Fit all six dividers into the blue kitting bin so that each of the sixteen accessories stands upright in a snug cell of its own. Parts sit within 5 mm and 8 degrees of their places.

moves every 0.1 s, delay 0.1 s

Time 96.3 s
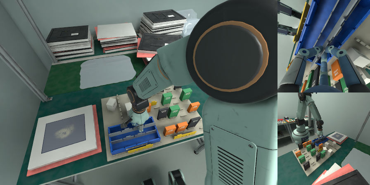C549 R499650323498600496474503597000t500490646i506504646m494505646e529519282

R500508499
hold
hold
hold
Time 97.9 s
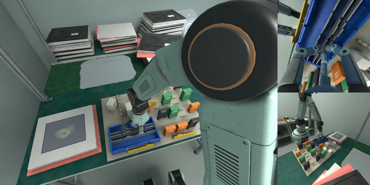C549 R499651323498600496474503597013t500485646i512508646m488508646e529520283

R500489500
hold
hold
hold
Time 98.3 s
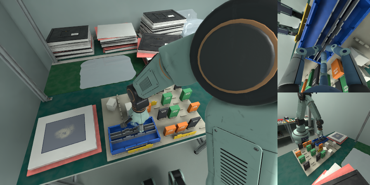C549 R499648323498600496474503597013t500485646i512508646m487508647e530518281

R501494500t500497500i503501500m497501500
R502488502
R505484510500500501500
R508483518500499502500m499501500
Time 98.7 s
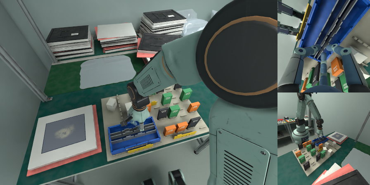C549 R499644324498600496474503597018t500483646i515509646m485508647e531517279

R513489527500499503500
R517497533500499503500
R521502541500498503500
R523504547500498504500
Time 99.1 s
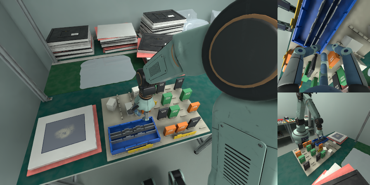C549 R506641336494600496472502596019t500482646i515509646m485509647e534518281

R525504550500498505500
R525504549500498505500
R522504543500499504500
R519506537500499503500
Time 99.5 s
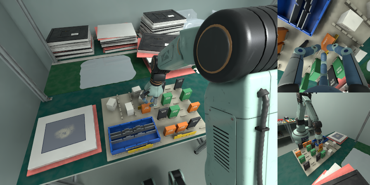C549 R516642357487599495469501595019t500482646i515509646m485509647e537525294

R514512529501499503500
R511519521501499502500
R506519512
R502514504
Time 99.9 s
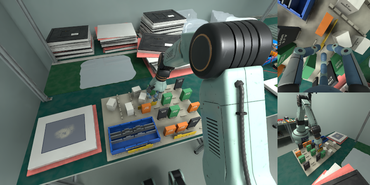C549 R522648369483598494468500595019t500482646i515509646m485509647e540533304

R500508500
hold
hold
hold
R500504500
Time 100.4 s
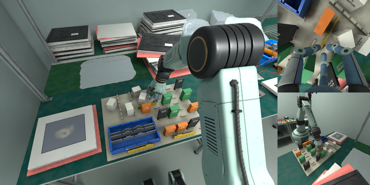C549 R522651369483598495468500595019t500482646i515509646m485509647e540535306

R500509500
R500514500
R500515500
R500514500
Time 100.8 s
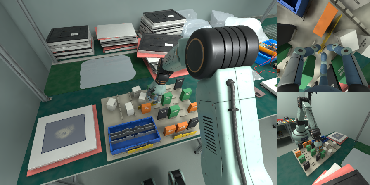C549 R522656369483598495468500595019t500482646i515509646m485509647e539537308

R500511500
R499506500
hold
R500500500
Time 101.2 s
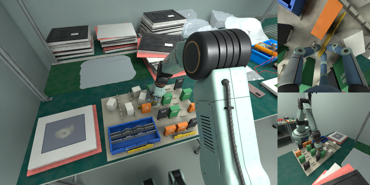C549 R522659369483598495468500595019t500482646i515509646m485509647e539539310

hold
Rt500505500i496498500m504497500
hold
Rt500505500i496498500m505497500
Rt500505500i496497500m505498500
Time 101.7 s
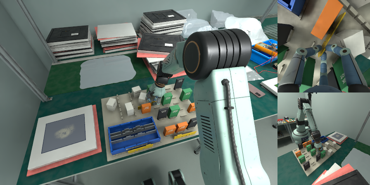C549 R522659369483598495468500595012t500486646i512507647m487507647e539539310

Rt500505500i496497500m505498500
Rt500505500i496497500m505497500
Rt500499500i495497500m501499500
Ri494496499m500499499
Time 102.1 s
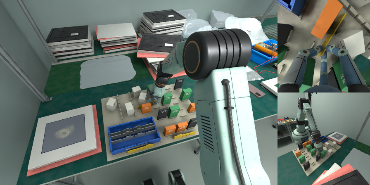C549 R522659369483598495468500595005t500490648i509506647m492506648e539539310

Rt500505498i497497498m504497498
Rt500510496i493495495m510494495
Rt500514494i489493492m514491492
Rt500513493i487491490m514490490
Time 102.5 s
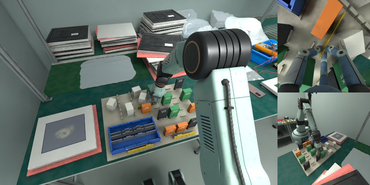C549 R522659369483598495468500595001t500490647i507505647m494505647e539539310

R500499500m513490491
R500493500
R500485500i488492492
R500474500
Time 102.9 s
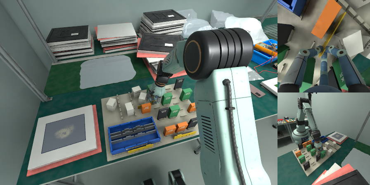C549 R522657369483598495468500595000t500491647i506505646m494505646e539538309

R500466499
R497462496500503500500
R494462491499507500500
R487471479499514500500
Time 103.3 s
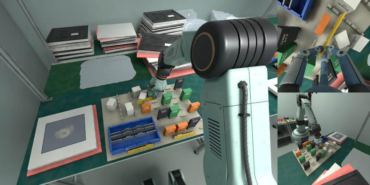C549 R521642368483598496471499596000t500491647i506505646m494505646e540531303

R480483469499522500500
R475492460498528500500
R472498455498532500500
R471501453499533501500
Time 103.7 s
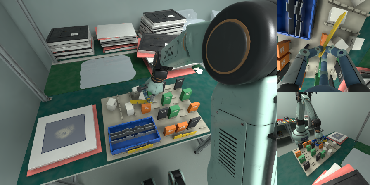C549 R512636354482598500506501600000t500491647i506505646m494505646e538522290

R471502453499533501500
R471502452499534501500
R471502453499534501500i489492493
R471501455499533501500
